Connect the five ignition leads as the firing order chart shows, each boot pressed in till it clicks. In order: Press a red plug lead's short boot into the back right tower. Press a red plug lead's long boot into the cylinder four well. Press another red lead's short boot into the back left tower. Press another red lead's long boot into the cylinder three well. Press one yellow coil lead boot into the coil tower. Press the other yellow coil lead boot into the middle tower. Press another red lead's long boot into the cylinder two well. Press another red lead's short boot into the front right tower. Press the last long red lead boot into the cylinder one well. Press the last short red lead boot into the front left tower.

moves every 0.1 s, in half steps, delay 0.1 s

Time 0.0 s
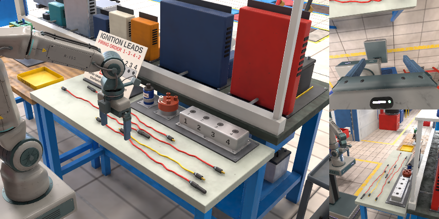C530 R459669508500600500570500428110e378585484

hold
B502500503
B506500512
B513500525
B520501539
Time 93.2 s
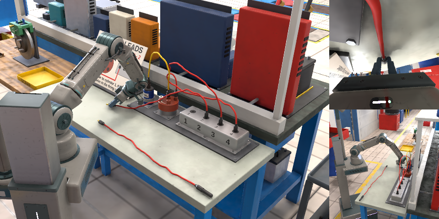C530 R430742685432571520472500404017e443635620

R555444469519474469500
R560454468523466460500
R562464470525462456500
R560470473525462459500
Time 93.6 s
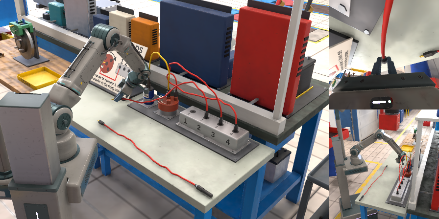C530 R440731679444580519490516402017e440624614

R558474472525464459500
R560474473524466458500
R561474474524466458500
R560474476524466461500
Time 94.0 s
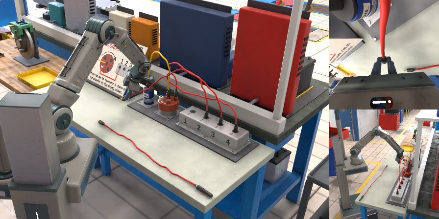C530 R453726674464591522523532408017e437614606

R561476474524464461500
R561476474525464459500
R562476477525466459500
R562476477525466459500
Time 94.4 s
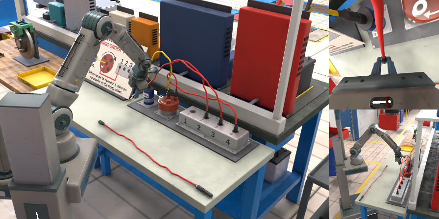C530 R465721669483593532554536424017e437607596

R562476477525466459500
R562476477525466459500
R562478479525466459500
R564480481525464459500
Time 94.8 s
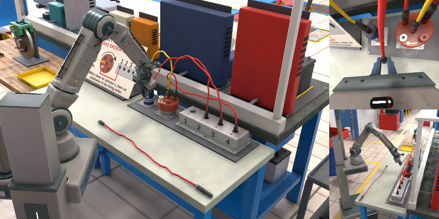C530 R478716664501588547580528447017e441603584

R567480480525462459500
R572480479525464459500
R580482482522470464500
R585488485517478475500
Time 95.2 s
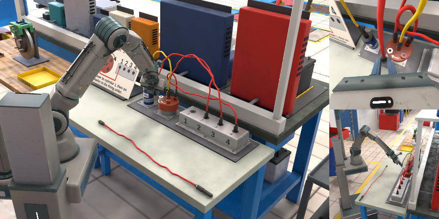C530 R491712660511577563596509473017e455607565

R570500497509488487500
R547512505
R522512510
hold
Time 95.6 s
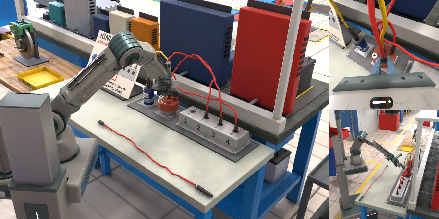C530 R506711659512571570599499483017e466616556

hold
hold
hold
R498508499
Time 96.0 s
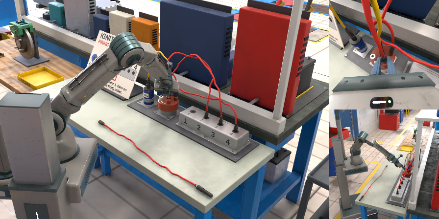C530 R506712660513571570599499483017e467616557

R497516501499500497500
R497522501
R497520501
R500512500
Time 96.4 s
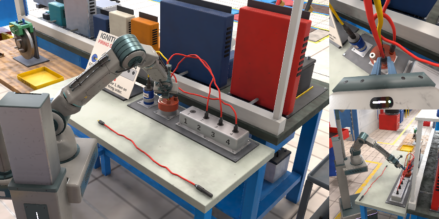C530 R506715660514571569599498483017e468618557

hold
hold
R500514500
R500524500
R500530500
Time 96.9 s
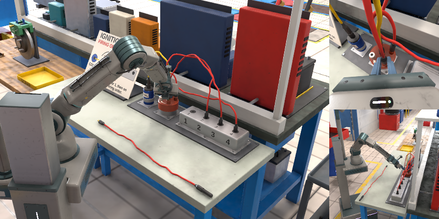C530 R506716660514570570598497483017e469619556

R500530500
R500530500
hold
hold
